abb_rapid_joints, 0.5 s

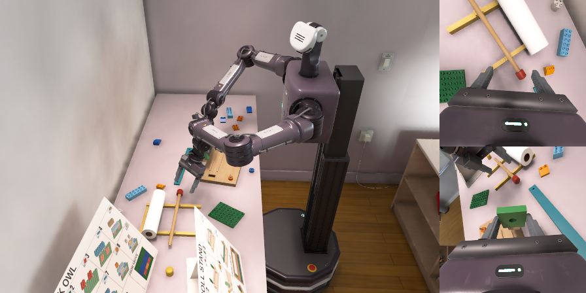R joints 87 47 -118 100 -12 19 -86, 505 -22 108, 13 80 -58, 84 -40 -37, 56. L joints 88 35 -101 95 -80 -31 23, 560 211 100, 37 28 -89, 77 -63 13, 85. Torso joints 700. Base. Camera 338 1364 1177, 5 -80 -60, -100 -5 -1
T_ROB_R: MoveAbsJ [87.1,46.7,-117.7,99.9,-12.0,18.8,-86.5], vmax, fine, tool0;
T_ROB_R: g_MoveTo 56.2;
T_ROB_L: MoveAbsJ [87.5,35.4,-101.4,94.7,-80.2,-30.7,22.7], vmax, fine, tool0;
T_ROB_L: g_MoveTo 84.8;
Set_torso [699.9];
Set_base [0.0,0.0,0.0];

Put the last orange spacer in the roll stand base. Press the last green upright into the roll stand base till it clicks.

T_ROB_R: MoveAbsJ [83.6,42.8,-121.0,105.4,-1.6,9.3,-106.7], vmax, fine, tool0;
T_ROB_R: g_MoveTo 46.4;
T_ROB_L: MoveAbsJ [95.3,29.4,-115.9,85.3,-76.6,-28.9,42.0], vmax, fine, tool0;
Set_base [0.0,-0.1,0.0];
